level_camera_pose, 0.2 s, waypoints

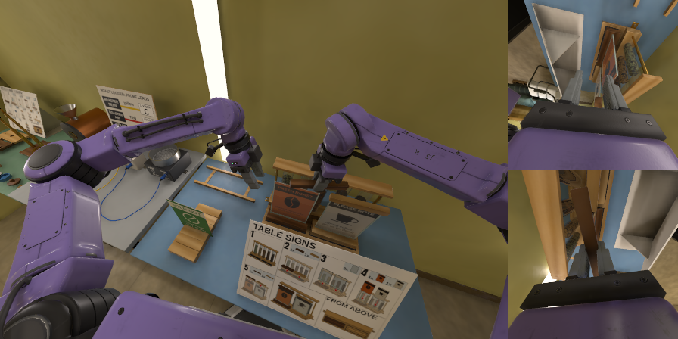R 193 405 318, 0 100 9, -6 9 -99, 19. L 7 396 329, 36 92 -13, 33 0 94, 40. Base. Camera 1475, 0 73 68, 100 0 0
R548601329500600509494509401019 L502599332536592487533500594040 B500500500

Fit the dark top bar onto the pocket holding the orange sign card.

R539601336499600503474503404000 L502599332535593488533500594040 B500500499
